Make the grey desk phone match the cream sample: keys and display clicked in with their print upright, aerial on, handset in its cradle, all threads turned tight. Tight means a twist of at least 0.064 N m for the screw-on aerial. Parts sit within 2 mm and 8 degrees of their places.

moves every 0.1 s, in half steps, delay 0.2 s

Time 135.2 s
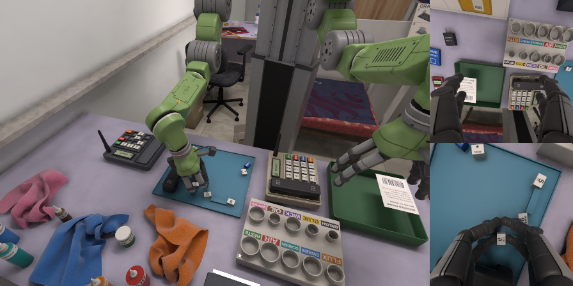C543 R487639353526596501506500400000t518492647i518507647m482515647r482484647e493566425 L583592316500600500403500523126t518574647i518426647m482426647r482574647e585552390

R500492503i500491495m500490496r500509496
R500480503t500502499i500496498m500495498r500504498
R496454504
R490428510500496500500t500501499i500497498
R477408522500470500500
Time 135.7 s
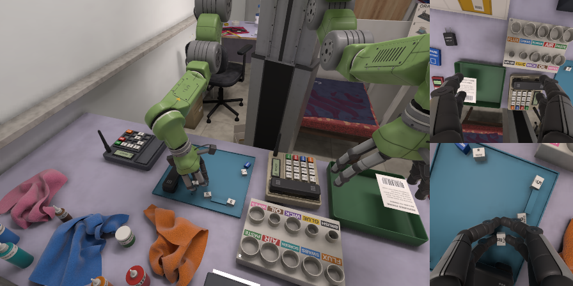C543 R487636353526596501506500400000t518493646i518505646m482513646r482485646e493567425 L583592316500600500403500523126t518574647i518426647m482426647r482574647e585552390

R463402536501442501500
R448414547501426501500i500497499r500505499
R438434554501422499500
R427450566501418499500t500503500i500496499
R420460573503414500500
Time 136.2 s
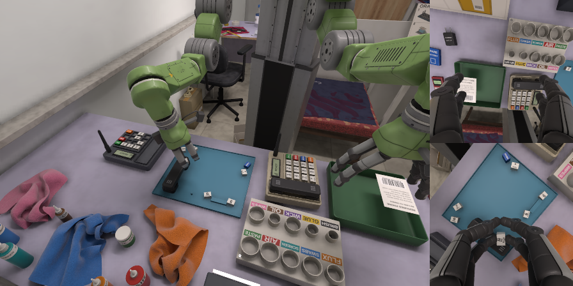C543 R478615360523597510544499410000t518492646i518505646m482513646r482485646e491565426 L583592316500600500403500523126t518574647i518426647m482426647r482574647e585552390

R416472580503412500500
R413480583503410500500
R412488584501410501500
R412494582501410501500
R412502582501412501500
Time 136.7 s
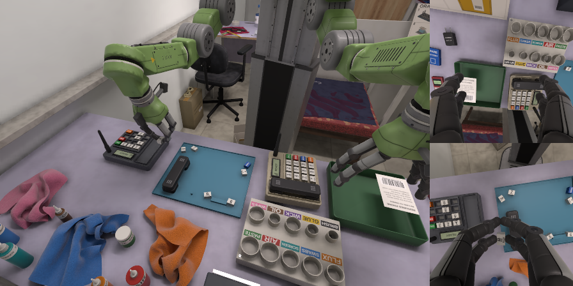C543 R457607379510597523593499464000t518493647i518506646m482513646r482485646e487555431 L583592316500600500403500523126t518574647i518426647m482426647r482574647e585552390

R412506582501412501500
R412512584501412501500
R413520583501410501500
R416532580501410501500
R419544577501412501500t500502498i500496498
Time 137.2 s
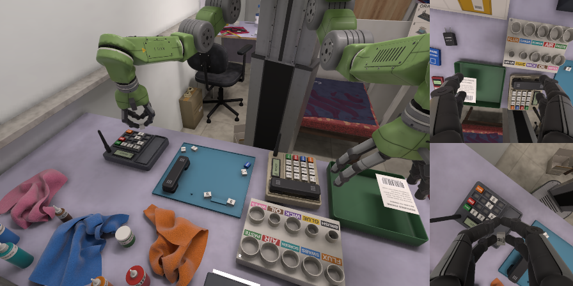C543 R434608399491597523592499539000t518493647i518506646m482513646r482485646e486555444 L583592316500600500403500523126t518574647i518426647m482426647r482574647e585552390

R430564568500412503500
R444582557500414503500
R466582536500438503500t500502499
R484570520500468503500
R496544507
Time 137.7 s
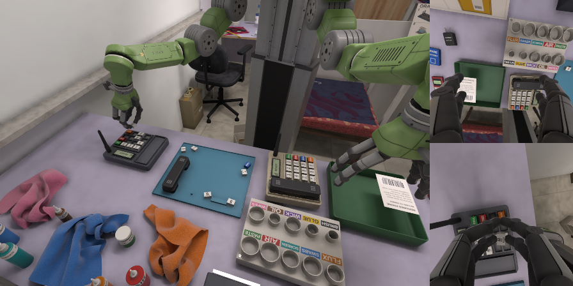C543 R416623415477597511541499591000t518492646i518505646m482513646r482485646e489563457 L583592316500600500403500523126t518574647i518426647m482426647r482574647e585552390

hold
hold
hold
hold
hold
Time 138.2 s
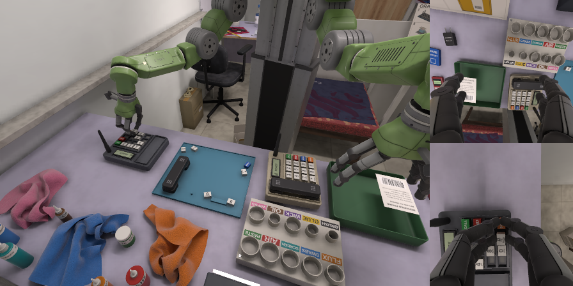C543 R415631416475596509533500594000t518492646i518505646m482513646r482485646e490566459 L583592316500600500403500523126t518574647i518426647m482426647r482574647e585552390

hold
R500500500
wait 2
R501500501
hold
R500502503499498499500t500501500i500498499m500497499r500504499
R499508504499496499500t500495500i500505500m500501499r500500499
R500512506500496500500t500487501i500515501m500508500r500494500
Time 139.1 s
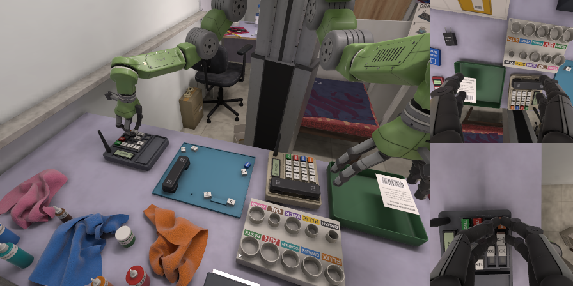C543 R415631415475596509533500594000t518492646i518505646m482513646r482485646e490566459 L583592316500600500403500523126t518574647i518426647m482426647r482574647e585552390

Rt500485500i500518500m500510500r500492500
R501498501i500514501m500509501r500491501
R501484501t500495500i500507500r500492501
R498474496496498502500i500503500m500502500r500497500
R494478480485496505500
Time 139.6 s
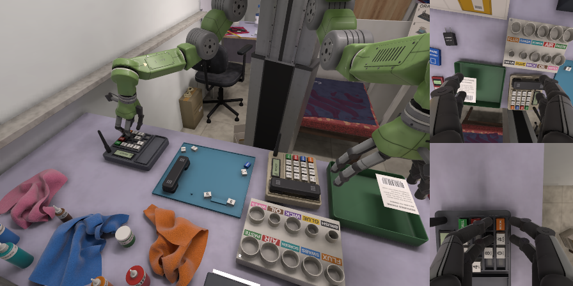C543 R415632416475597508531500595030t518477646i518522647m482523646r482477646e490567459 L583592316500600500403500523126t518574647i518426647m482426647r482574647e585552390

R492492473480494506500r500501500
R495500482
R498510496
R500524500
R501530501
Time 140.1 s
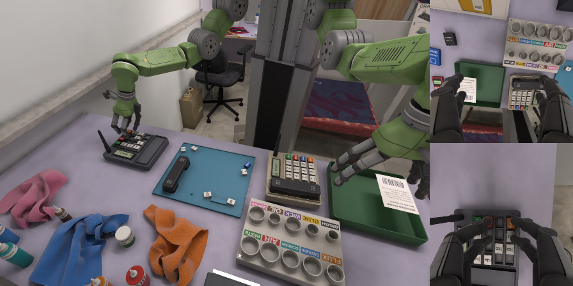C543 R413629411472596498528510595032t518476646i518524646m482524646r482476647e491567460 L583592316500600500403500523126t518574647i518426647m482426647r482574647e585552390

R504528504m500501502
hold
Rm500503504
Rm500504505
R507510498m500505505
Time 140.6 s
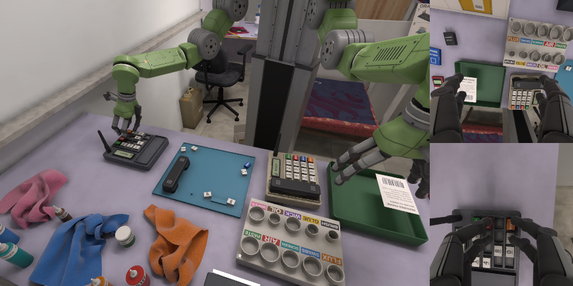C543 R413631412472596499528510596032t518476646i518524646m482521643r482476647e490568460 L584592316500600499403500523126t518574647i518426647m482426647r482574647e585552390

R518480495499500501500m500505506
R541464489500494500500m500506505
R574468477501486501500m500503502
R601488469504478498500m500498498
R615504466506476500500
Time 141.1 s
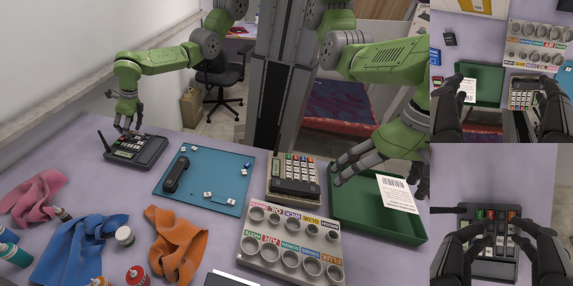C543 R417628410473596498526509596032t518476646i518524646m482526649r482476647e493567461 L583592315500600500403500523126t518574647i518426647m482426647r482574647e585552390

R615510463507474498500m500498498
R614516462506474497500
R611518462506474497500
R609522463506476497500
R598526469504478498500
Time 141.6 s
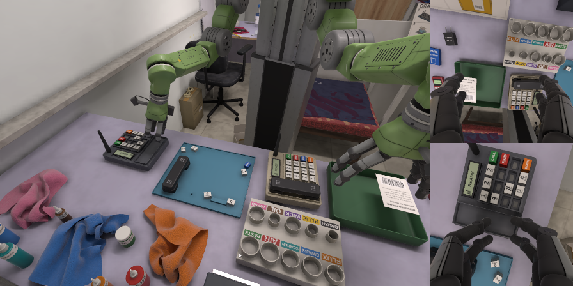C543 R447628400473596497503504600032t518476646i518524646m482524647r482476647e503568467 L583592316500600500403500523126t518574647i518426647m482426647r482574647e585552390

R570532478503484500500
R539532490501490499500
R514518497
R503506500
hold
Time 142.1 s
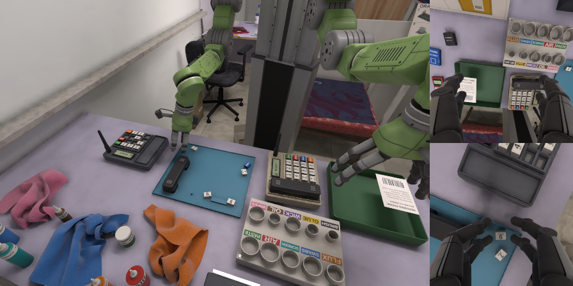C543 R465635394474597497489500599032t518476646i518524646m482524647r482476647e506570469 L583592316500600500403500523126t518574647i518426647m482426647r482574647e585552390

hold
R499510501t500504500i500496500m500495500r500504500
R499522501t500505500i500495500m500494500r500505500
R499518501t500505500m500494500r500505500
Rt500505500i500495500m500494500r500505500
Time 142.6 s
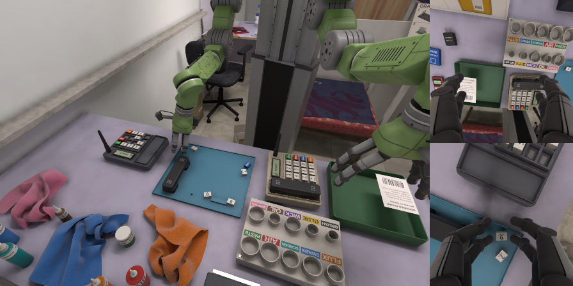C543 R465637394475597497489500599028t518478646i518522646m482522647r482478647e506570468 L583592316500600500403500523126t518574647i518426647m482426647r482574647e585552390

Rt500505500i500495500m500494500r500505500
R500500503t500505500i500495500m500499499r500502500
Rt500505500i500495500m500499499r500500499
Rt500505500i500495500r500500499
Rt500505500i500495500
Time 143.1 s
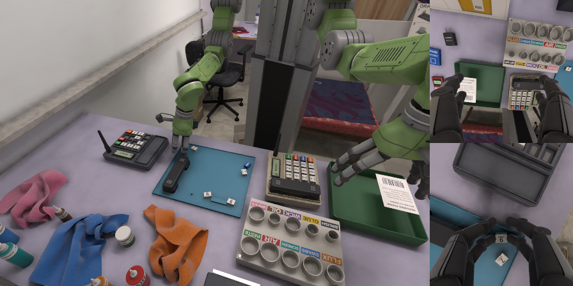C543 R465639394475597497489500599013t518486646i518515647m482517647r482482647e506571468 L583592316500600500403500523126t518574647i518426647m482426647r482574647e585552390

Rt500505500i500495500
Rt500505500i500495500r500500501
Rt500505500i500495500r500500501
Rt500500499i500499499m500498499r500502499
Rt500503498i500494497m500493498r500507498
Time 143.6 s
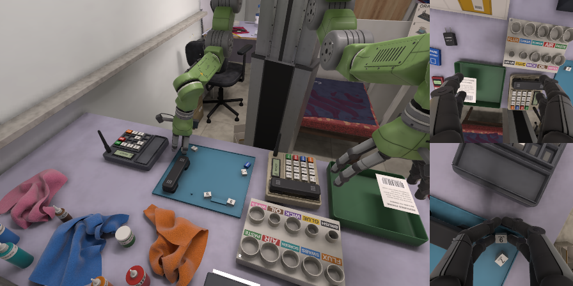C543 R465639394475597497489500599000t518494647i518508647m482517647r482480647e506571468 L583592316500600500403500523126t518574647i518426647m482426647r482574647e585552390

Rt500502498i500496497m500494498r500506498
R501498501t500505498i500492497m500490497r500509497
R501492501t500502499i500497498m500495498r500505498
R500482503i500497499
R493460504500512500500
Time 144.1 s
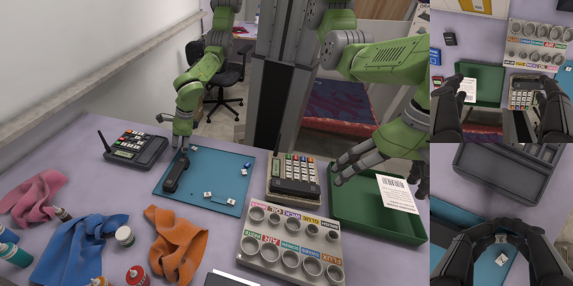C543 R465639394475597497489500599000t518494646i518507646m482516646r482482646e506571468 L583592316500600500403500523126t518574647i518426647m482426647r482574647e585552390

R482440508501528501500m500495499
R459432517501558501500
R438440524500584500500
R422454530500600500500
R413468533501604499500
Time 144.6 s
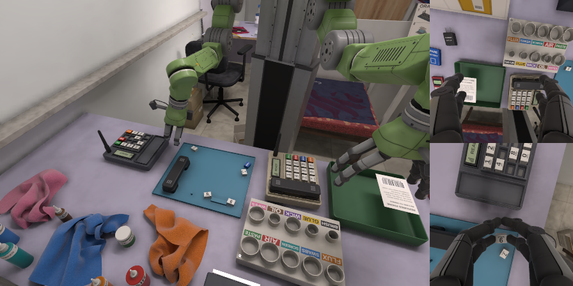C543 R460627396474597504517500599000t518494646i518507646m482516647r482482646e505568466 L583592316500600500403500523126t518574647i518426647m482426647r482574647e585552390

R408480536501604499500m500495498
R403488538501602501500
R405498539501602501500
R406506538501602501500
R410520536500602500500
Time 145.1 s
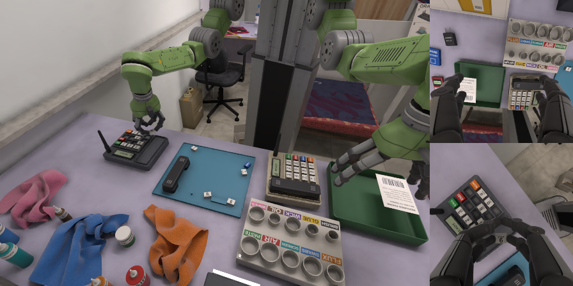C543 R437621405488597522588500548000t518494646i518507646m482516646r482482646e493564453 L583592316500600500403500523126t518574647i518426647m482426647r482574647e585552390

R417532535501596501500
R446542526501572501500
R472542515500544503500
R493526507499520501500
R501508501
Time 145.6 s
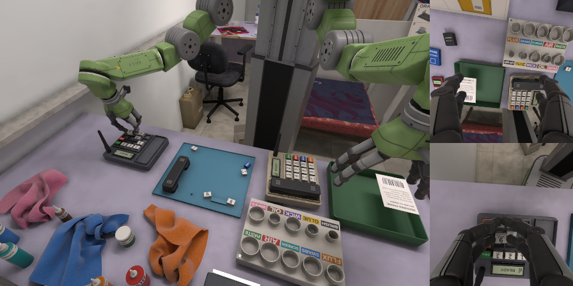C543 R418628412508596526596499472000t518494646i518507646m482516646r482482646e474562445 L583592316500600500403500523126t518574647i518426647m482426647r482574647e585552390

hold
hold
hold
hold
hold
hold
